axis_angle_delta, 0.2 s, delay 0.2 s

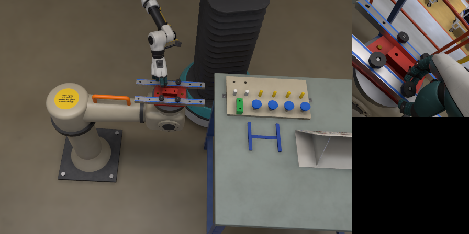R 384 -434 913, 0 -1 -100, 100 1 0, 33, tips 16 23 124, 24 71 126, 6 72 126, -10 40 61, -21 39 55. Base. Camera 1456 -541 2524, -47 8 -88, 13 99 2

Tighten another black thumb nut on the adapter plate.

position: 0.2 -0.1 0.0; rotation: 0.01 0.00 1.00 31.1; gripper: 3.2; thumb: 0.0 0.0 0.0; index: 0.0 -0.1 0.0; middle: 0.0 -0.1 -0.1; ring: 0.0 0.1 0.1; little: 0.0 0.1 0.1
base: 0.0 0.0 0.0
